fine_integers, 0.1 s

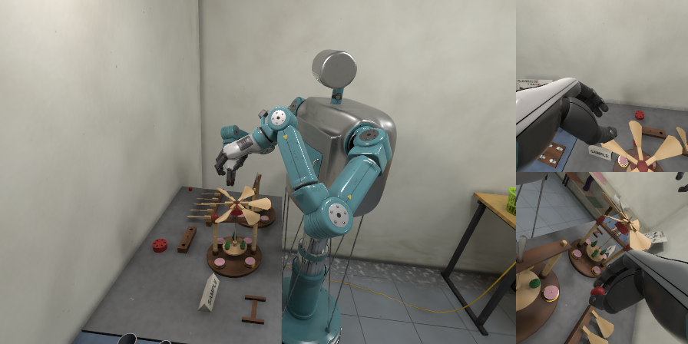R 378 -179 204, 1 -1 -100, 25 97 -1, 13, tips 15 31 124, 21 59 126, 4 59 125. L 460 131 428, 11 -46 -88, -97 -24 0, 31, tips 15 -23 125, 22 -69 125, 4 -70 125. Base. Camera 628 854 784, -31 -84 -44, -95 31 7
37773,-17927,20405,4003,31014,-143,1294,1512,3096,12415,2132,5919,12559,401,5861,12544,45995,13101,42765,21983,-17147,5469,3142,1505,-2318,12459,2151,-6946,12500,428,-6975,12516,0,0,0

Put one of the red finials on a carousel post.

34434,-14940,22581,1952,31379,-151,0,1499,3478,12329,2098,5603,12473,409,5764,12512,46019,13105,42795,21982,-17147,5472,3192,1523,-2262,12460,2152,-6997,12501,430,-6979,12512,-4,-1,0
